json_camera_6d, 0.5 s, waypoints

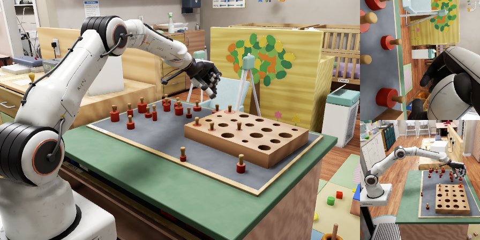R 159 -105 1368, 68 72 16, 16 -36 92, 17, tips 24 39 155, 24 94 157, 9 62 104, -14 58 89, -31 55 83. Base. Camera 494, -3 -94 -35
{"arm": {"position": [0.159, -0.105, 1.368], "rotation": [-0.715, 0.599, 0.360, 0.161, -0.359, 0.919], "gripper": 0.017, "thumb": [0.024, 0.039, 0.155], "index": [0.024, 0.094, 0.157], "middle": [0.009, 0.062, 0.104], "ring": [-0.014, 0.058, 0.089], "little": [-0.031, 0.055, 0.083]}, "base": [0.000, 0.000, 0.000]}

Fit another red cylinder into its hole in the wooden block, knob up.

{"arm": {"position": [0.097, -0.114, 1.459], "rotation": [-0.790, 0.540, 0.289, 0.053, -0.410, 0.911], "gripper": 0.018, "thumb": [0.024, 0.040, 0.155], "index": [0.024, 0.094, 0.157], "middle": [0.009, 0.062, 0.105], "ring": [-0.014, 0.058, 0.094], "little": [-0.030, 0.055, 0.085]}, "base": [0.000, 0.000, 0.000]}
